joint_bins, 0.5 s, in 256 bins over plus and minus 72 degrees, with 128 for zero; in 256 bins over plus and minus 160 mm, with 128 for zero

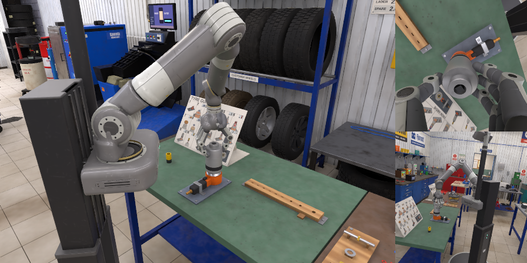R joints 6 48 60 121 -74 57 -110, 387 312 178, -1 0 -100, -100 -9 1, 68, tips 0 -49 175, 30 32 178, 0 43 178, -30 31 178. Torso joints 919. Base. Camera 229 -784 752, 8 91 -40, 100 -9 -2

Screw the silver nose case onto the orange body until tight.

126 130 125 128 126 126 131 90 128 128 128 128 128 128 128 128 128 128 128 128 128 128 128 128
